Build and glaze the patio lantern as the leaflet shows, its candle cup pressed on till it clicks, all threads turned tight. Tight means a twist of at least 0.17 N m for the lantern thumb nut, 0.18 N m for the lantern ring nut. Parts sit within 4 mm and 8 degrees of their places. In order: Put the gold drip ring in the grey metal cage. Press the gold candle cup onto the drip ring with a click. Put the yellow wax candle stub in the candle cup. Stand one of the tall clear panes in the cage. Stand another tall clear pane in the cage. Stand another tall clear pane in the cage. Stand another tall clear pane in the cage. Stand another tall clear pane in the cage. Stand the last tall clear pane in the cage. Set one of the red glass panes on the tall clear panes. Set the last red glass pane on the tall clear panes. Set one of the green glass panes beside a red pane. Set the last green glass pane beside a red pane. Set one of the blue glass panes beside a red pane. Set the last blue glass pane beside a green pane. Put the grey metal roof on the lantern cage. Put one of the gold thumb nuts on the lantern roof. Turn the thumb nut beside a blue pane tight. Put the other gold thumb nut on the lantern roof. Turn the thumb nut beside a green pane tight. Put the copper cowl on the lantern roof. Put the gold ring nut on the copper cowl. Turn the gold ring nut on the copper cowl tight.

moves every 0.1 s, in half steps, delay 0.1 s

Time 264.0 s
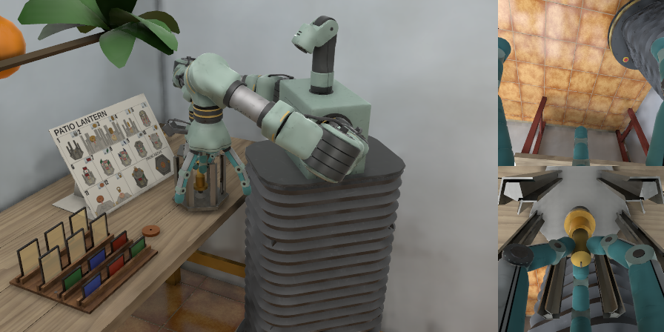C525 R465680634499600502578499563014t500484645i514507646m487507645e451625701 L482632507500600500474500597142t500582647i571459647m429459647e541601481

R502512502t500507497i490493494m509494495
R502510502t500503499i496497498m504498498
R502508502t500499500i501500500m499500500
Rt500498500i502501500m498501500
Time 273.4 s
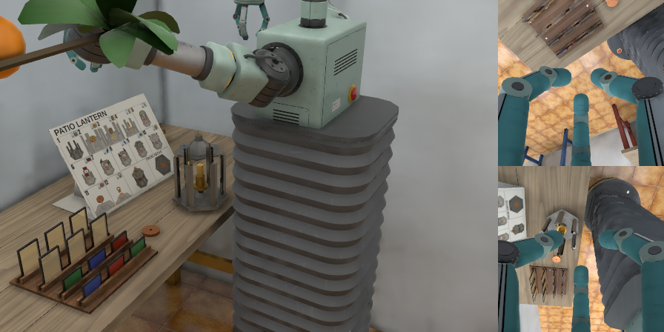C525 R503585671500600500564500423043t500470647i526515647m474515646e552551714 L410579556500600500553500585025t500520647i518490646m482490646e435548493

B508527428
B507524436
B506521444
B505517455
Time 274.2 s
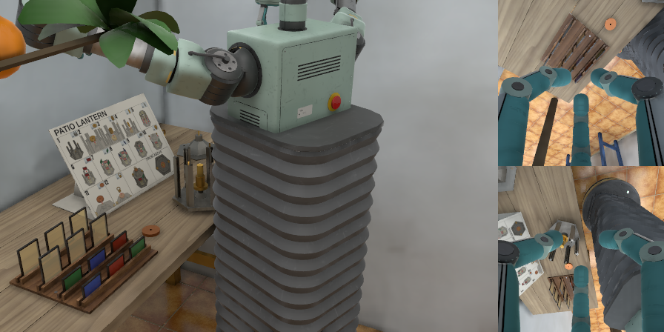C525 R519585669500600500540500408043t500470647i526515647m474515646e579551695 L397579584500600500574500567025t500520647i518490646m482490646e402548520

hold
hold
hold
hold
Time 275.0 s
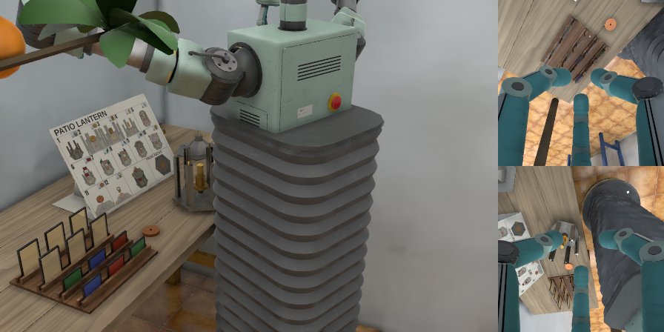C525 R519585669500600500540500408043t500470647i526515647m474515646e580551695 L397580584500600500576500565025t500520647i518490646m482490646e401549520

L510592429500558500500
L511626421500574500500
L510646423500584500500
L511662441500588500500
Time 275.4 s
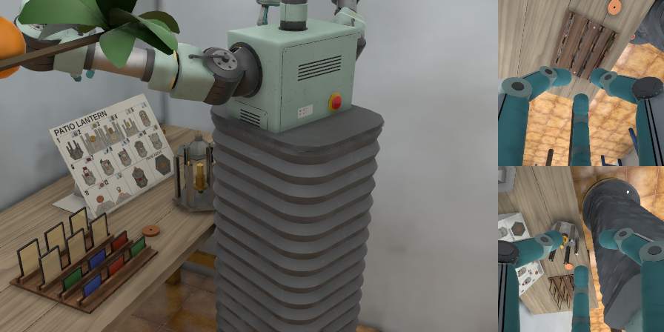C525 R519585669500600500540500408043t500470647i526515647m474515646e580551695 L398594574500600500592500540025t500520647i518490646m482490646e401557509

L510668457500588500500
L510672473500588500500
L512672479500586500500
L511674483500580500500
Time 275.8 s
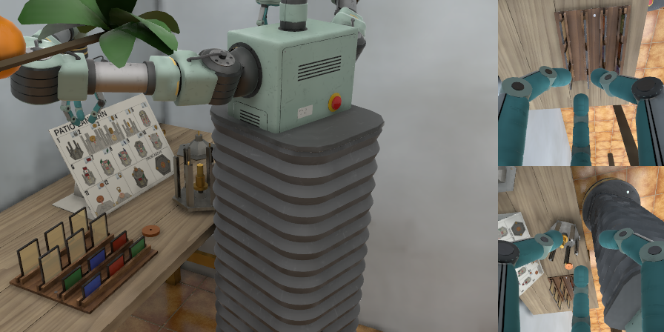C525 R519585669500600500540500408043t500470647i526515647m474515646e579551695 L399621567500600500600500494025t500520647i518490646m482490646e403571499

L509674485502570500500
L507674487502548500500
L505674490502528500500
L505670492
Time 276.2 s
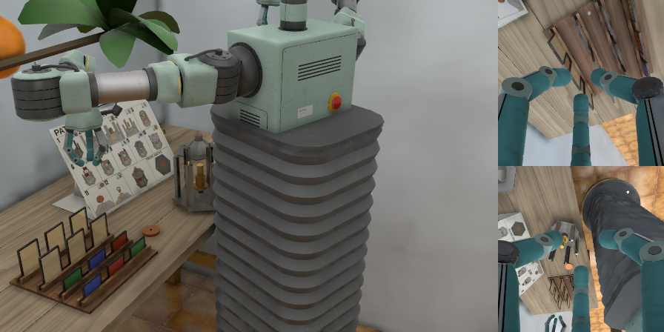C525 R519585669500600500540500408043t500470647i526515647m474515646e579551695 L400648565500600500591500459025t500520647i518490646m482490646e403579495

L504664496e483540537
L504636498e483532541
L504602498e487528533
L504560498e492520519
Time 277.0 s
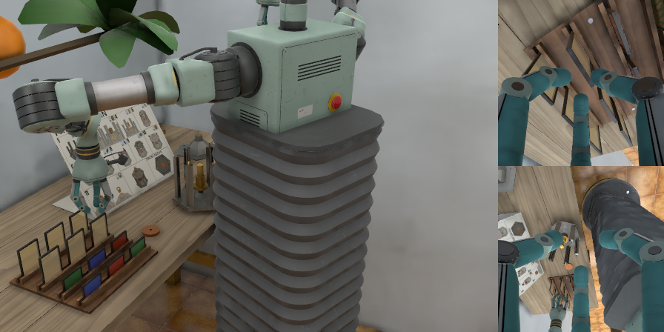C525 R519585669500600500540500408043t500470647i526515647m474515646e580551695 L400679564500600500590500457025t500520647i518490646m482490646e401587502

hold
L502510502
L502524502
L504538502
L504542500t500496500i497502500m503501500
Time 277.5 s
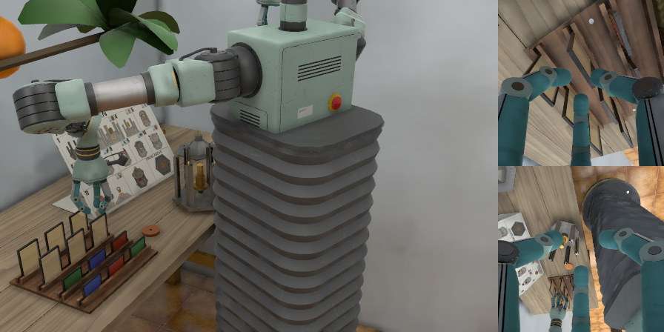C525 R519585669500600500540500408043t500470647i526515647m474515646e579551695 L400680565500600500590500457025t500520647i518490646m482490646e401588502

L504542500t500495500i496502500m503502500
L504536500t500495500m503502500
L504524500t500495500i496502500m503502500
Lt500495500i496502500m504502500
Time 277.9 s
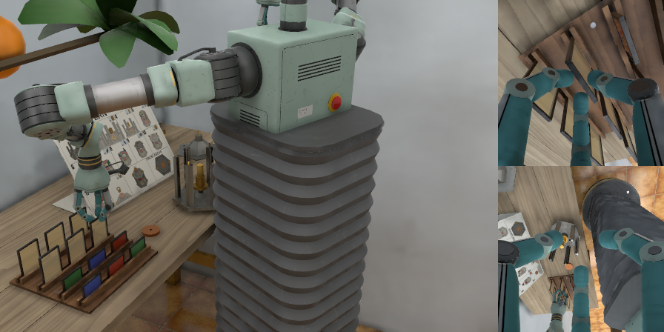C525 R519585669500600500540500408043t500470647i526515647m474515646e579551695 L400687565500600500590500457018t500516647i515492646m485491646e400591505

Lt500495500i496502500
Lt500499500i496503500m504502500
L502498498i501500500m504503500
Lm504503500
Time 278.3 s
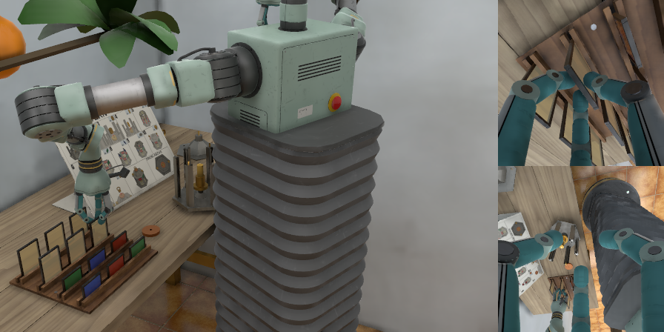C525 R519585669500600500540500408043t500470647i526515647m474515646e579551695 L400689565500600500590500457011t500512647i512492647m487492647e400592505

Lm505503500
Lm505504500
Lm506504499
Lt500495498i495503498m506505496
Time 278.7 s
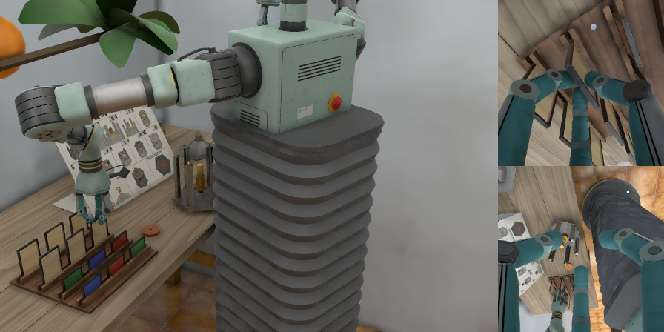C525 R519585669500600500540500408043t500470647i526515647m474515646e579551695 L400689565500600500590500457010t500513647i513492647m491494648e400592505

L502496500t500487493i485509491m515510489
L502478500t500479488i477514484m523515481
L504458504t500478487i478513484m523516480
L516438521i481513486
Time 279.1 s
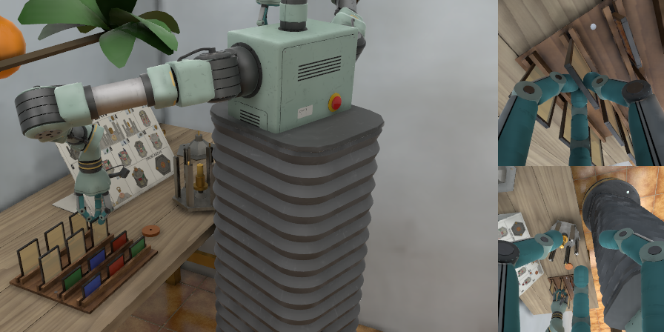C525 R519585669500600500540500408043t500470647i526515647m474515646e579551695 L400689565500600500590500457003t500512647i508494645m495495646e400592505

L532428547500498500500t500479487m522516481
L552420577i480513484m521516481
L566414600500496500500e471478590
L575410615e467470612
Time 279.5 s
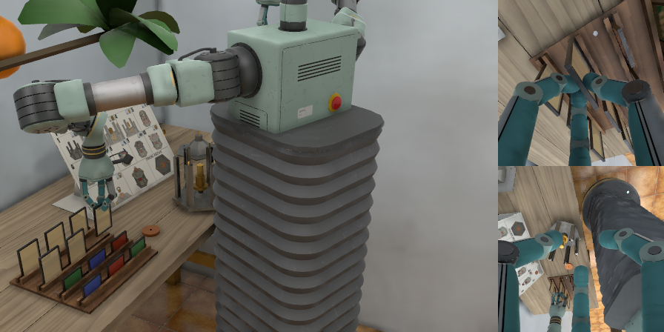C525 R519585669500600500540500408043t500470647i526515647m474515646e579551695 L404679570500600500590500457001t500511646i507495644m496495646e399589507

L580408621500496500500e469466628
L580408621500496500500e477468639
L582408619500496500500
L580406619500496500500
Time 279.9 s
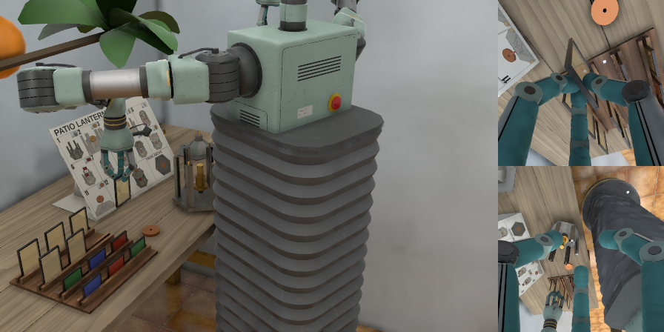C525 R519585670500600500540500408043t500470647i526515647m474515646e579551695 L415666588500600500591500459001t500511646i507495644m496495646e394584525

L582410619500496500500
L582416623500496500500m520517482
L586426625502496498500
L587444632504496494500
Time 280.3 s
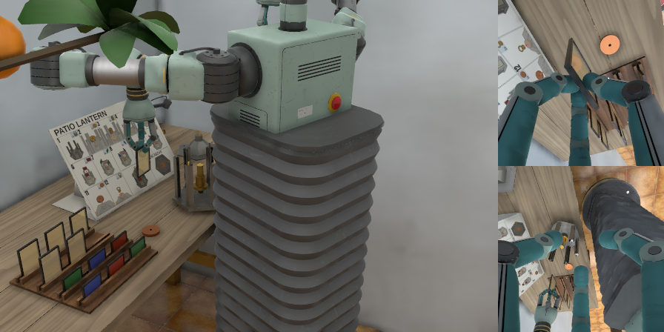C525 R519585669500600500540500408043t500470647i526515647m474515646e579551695 L428652607500600500592500461001t500511646i507495644m496495646e394579547

L589460632507496493500
L586480627509498491500
L577494613509498493500
L556514581
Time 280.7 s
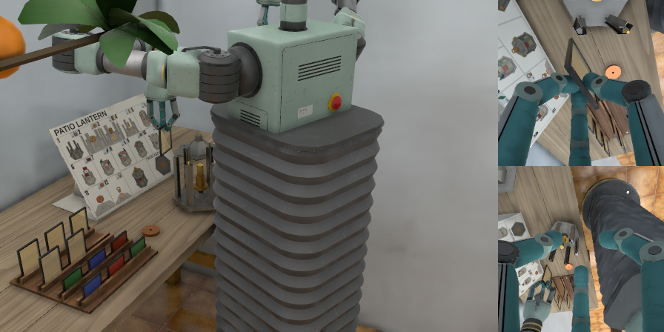C525 R519585670500600500540500408043t500470647i526515647m474515646e580551695 L441645628502600502593499463001t500511646i506495644m496495646e399576570

L534528549506498497500
L514528519
L504518504502500498500
L500506498
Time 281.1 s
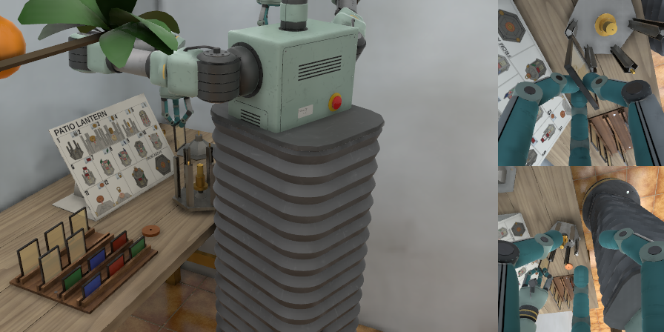C525 R519585670500600500540500408043t500470647i526515647m474515646e580551695 L448648639505600505593497464001t500511646i506495644m496495646e404580580

hold
hold
Lt500478487m519518483
hold
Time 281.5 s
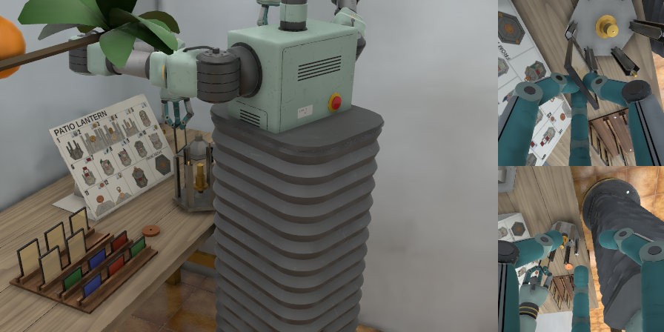C525 R519585670500600500540500408043t500470647i526515647m474515646e580551695 L448649639505600505593497463001t500511646i506495644m496495646e404581580

L502496498500498498500
L502494500
L502498500
L502504500
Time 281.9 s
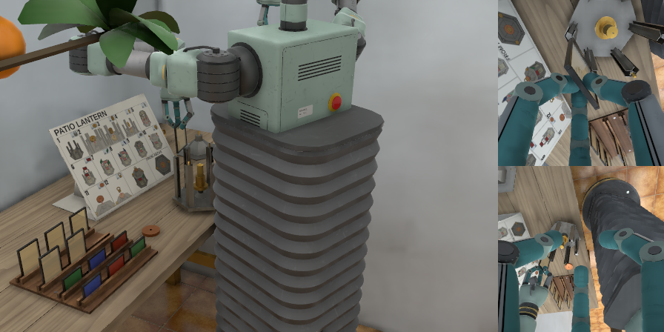C525 R519585670500600500540500408043t500470647i526515647m474515646e580551695 L449649639506600505593496464001t500511646i506495644m495495646e404581580

L500508496
L500510494
L500508494498500500500
L500508498496500502500
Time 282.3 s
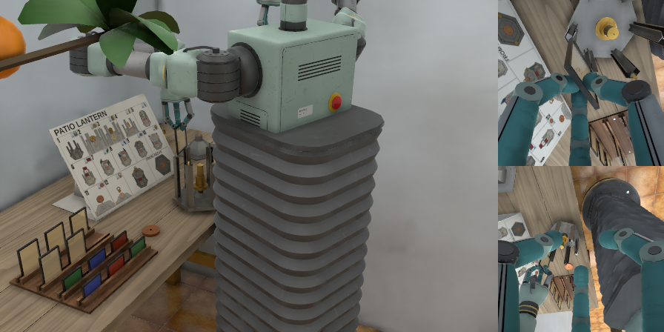C525 R519585670500600500540500408043t500470647i526515647m474515646e580551695 L449650639506600505593496464001t500511646i506495644m495495646e404581580

L502508502494500502500
L504510504492500503500
L503510506492500503500
L504508504492500503500
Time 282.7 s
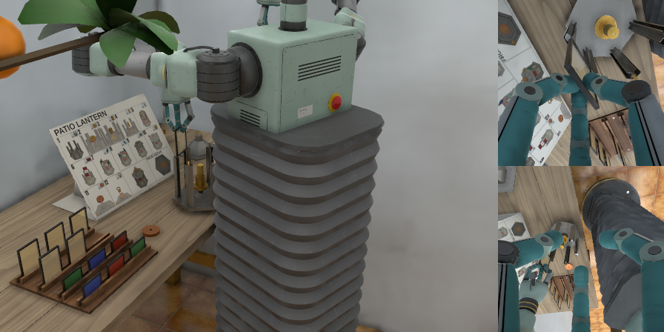C525 R519585670500600500540500408043t500470647i526515647m474515646e580551695 L449652640505600502593496464001t500511646i506495644m495495646e405582582

L500498496500500500500
hold
hold
hold
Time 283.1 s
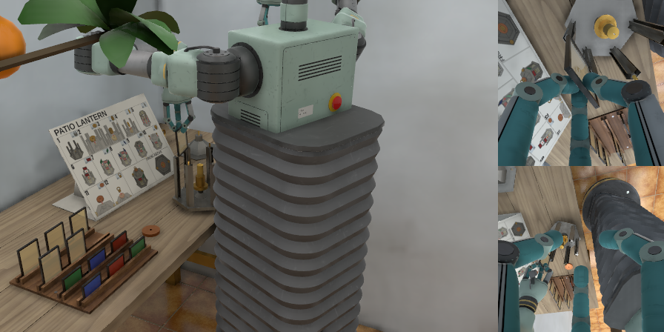C525 R519585670500600500540500408043t500470647i526515647m474515646e580551695 L449652640505600501593496464001t500511646i506495644m495495646e406582583

L500496496t500478486i481513485m518518483
hold
hold
L502488496
L500476496
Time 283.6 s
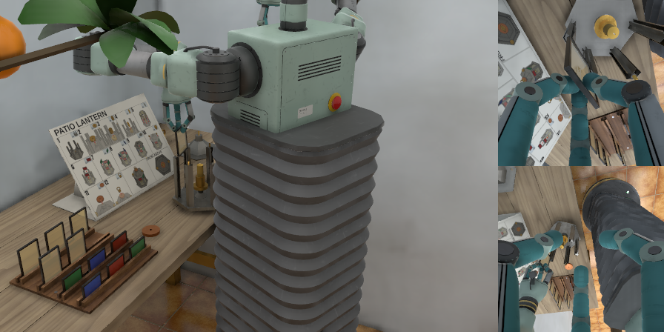C525 R519585670500600500540500408043t500470647i526515647m474515646e580551695 L449652640505600501593496464001t500511646i506495644m495495646e405582583

L500466496
L500460496
L500468496
hold
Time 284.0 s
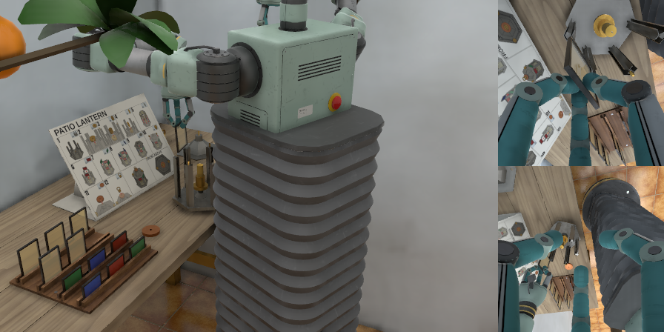C525 R519585670500600500540500408043t500470647i526515647m474515646e580551695 L449648640505600501593496464001t500511646i506495644m495495646e405579583

L500490498
hold
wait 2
Lm517519484
hold
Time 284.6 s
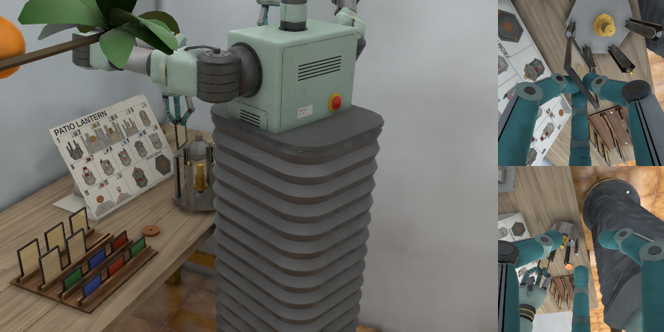C525 R519585670500600500540500408043t500470647i526515647m474515646e580551695 L449646640505600501593496464001t500511646i506495644m495495646e405578583

hold
L498496496
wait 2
L500498496502500500500
L498500494504502498500
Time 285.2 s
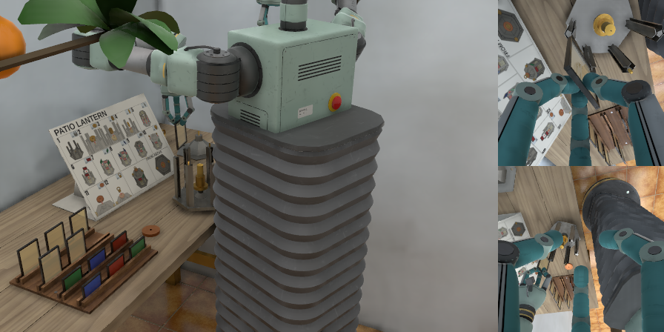C525 R519585670500600500540500408043t500470647i526515647m474515646e580551695 L449646640505600501593496464001t500511646i506495644m495495646e405578583

L499502492506502497500
L499506492
L498510494
L498512496
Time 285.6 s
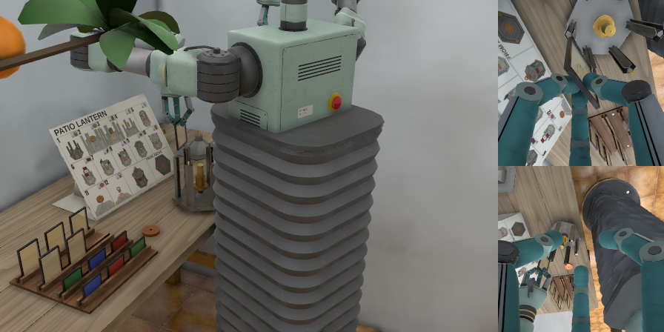C525 R519585670500600500540500408043t500470647i526515647m474515646e580551695 L449647639506600503593496463001t500511646i506495644m495495646e404579581

L500514498
L500514498
L500512496t501477485
L500510494
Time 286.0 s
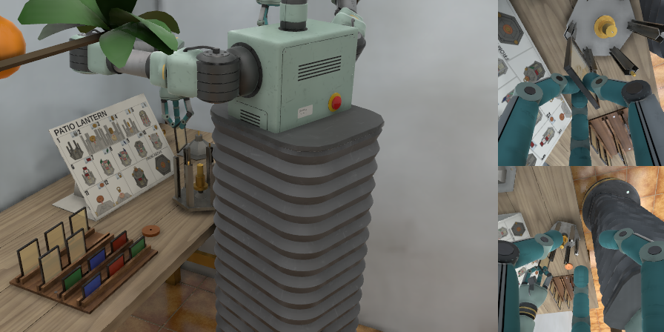C525 R519585670500600500540500408043t500470647i526515647m474515646e580551695 L448649639506600504593495463001t500511646i506495644m495495646e404580581

L499508492
L500508496498500502500
L502508500494500503500
L504508504492500503500
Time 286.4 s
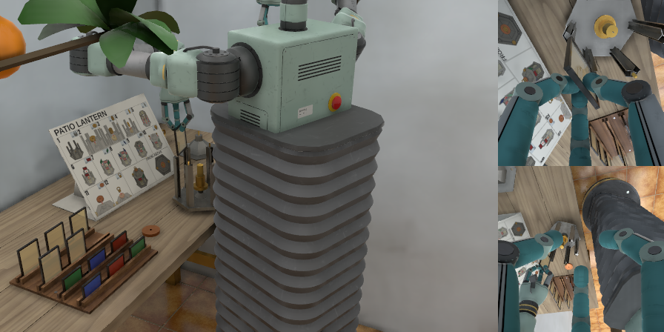C525 R519585670500600500540500408043t500470647i526515647m474515646e580551695 L448651639506600503593495463001t500511646i506495644m495495646e404581580

L503510506492500503500m516519485
L500498496502500500500
hold
L497494490504500498500
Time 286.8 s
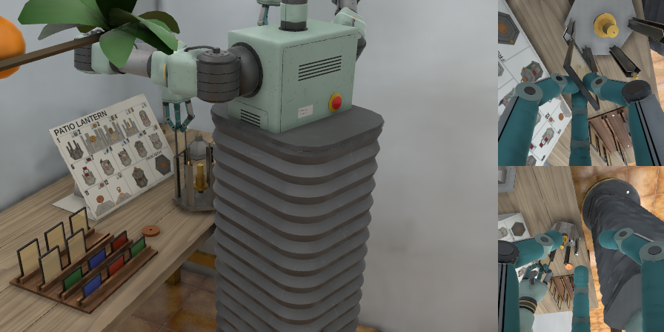C525 R519585670500600500540500408043t500470647i526515647m474515646e580551695 L449652640505600500593496463001t500511646i506494644m495495646e406581584

Li480514484
hold
hold
L502490496
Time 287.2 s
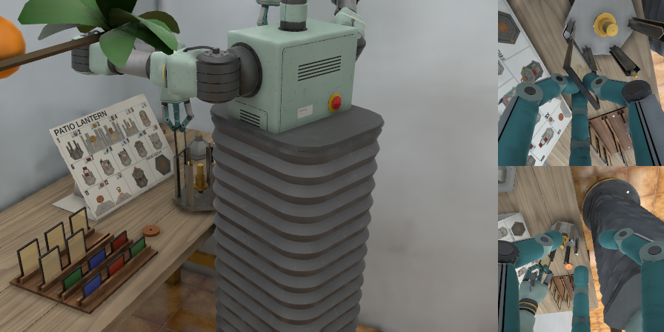C525 R519585669500600500540500408043t500470647i526515647m474515646e580551695 L448651639505600501593496463001t500511646i506495644m495495646e405581582

L502480496
L500470496
L500466496
L498474496
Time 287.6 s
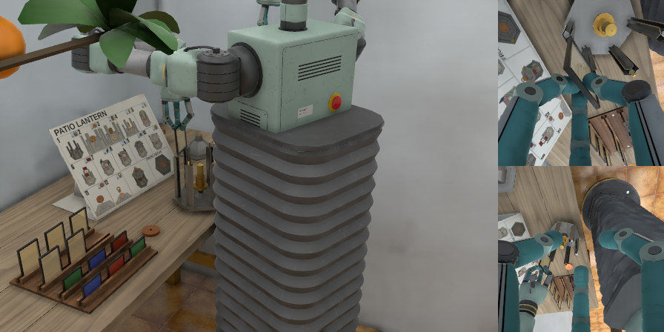C525 R519585670500600500540500408043t500470647i526515647m474515646e580551695 L449649639505600501593496463001t500511646i506495644m495495646e405580582

Lt501478486i480514483m515519486
L500492498
hold
hold
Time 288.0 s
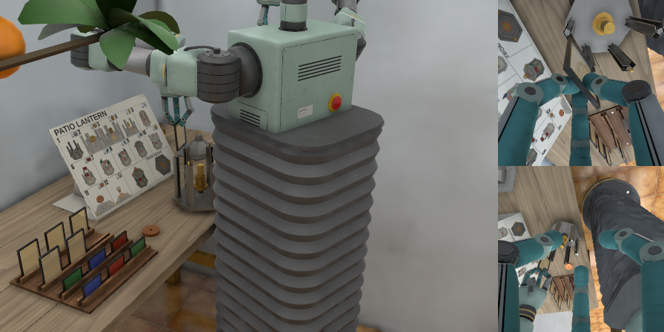C525 R519585670500600500540500408043t500470647i526515647m474515646e580551695 L448647639505600501593496463001t500511646i505495644m495495646e404578582

hold
hold
L502498498502506502500
L504500500502510502500
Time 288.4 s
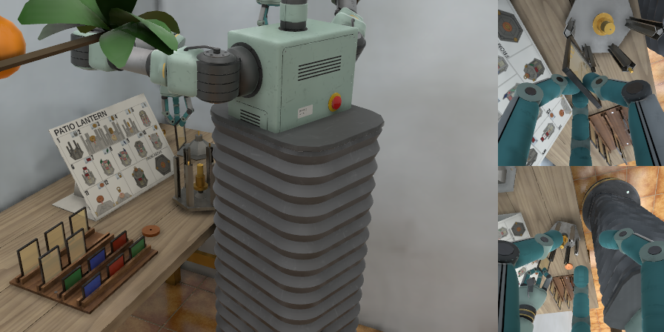C525 R519585670500600500540500408043t500470647i526515647m474515646e580551695 L448646639505600501593496463001t500511646i505494643m494496646e405578582

L504504500
L502508500500506502500
L500512498
L500514498i481515482m516517486
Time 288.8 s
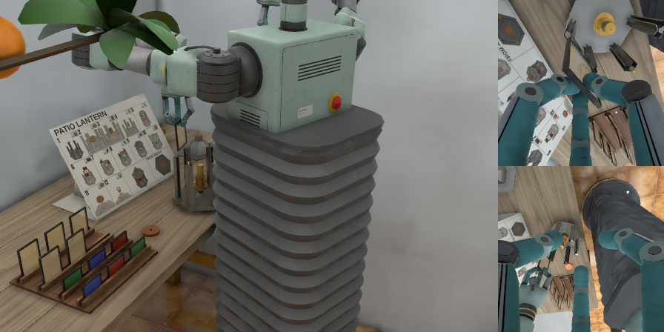C525 R519585670500600500540500408043t500470647i526515647m474515646e580551695 L449647640504600502591497459001t500511646i505494643m494496646e405578582

L500514496
L498512494
L499508492
L498508494498500500500
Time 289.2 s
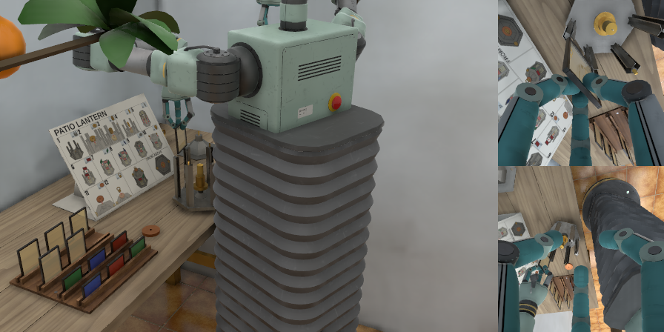C525 R519585670500600500540500408043t500470647i526515647m474515646e580551695 L449650640504600501591497459001t500511646i505494643m494496646e405579583

L502508498496500502500
L504510504494500502500
L505510506492500503500
L503510506492500503500
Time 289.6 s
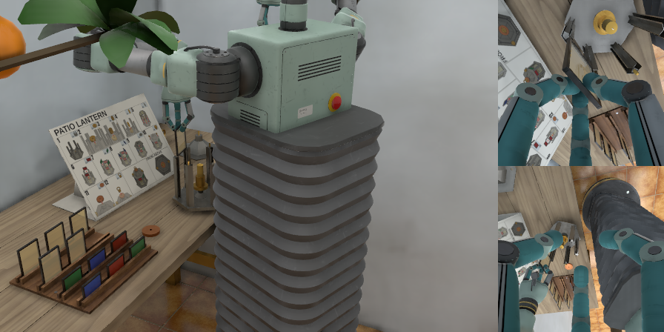C525 R519585670500600500540500408043t500470647i526515647m474515646e580551695 L449651639503600500591497459001t500511646i505494643m494496646e406580584

L500496496502500500500
L497496492504500498500
L497494490
hold
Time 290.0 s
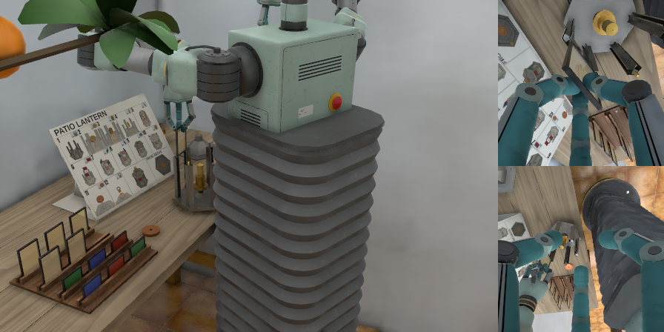C525 R519585670500600500540500408043t500470647i526515647m474515646e580551695 L449652640503600498591497459001t500511646i505494643m494496646e407579585

hold
Li481516481m515517487
hold
L500490496
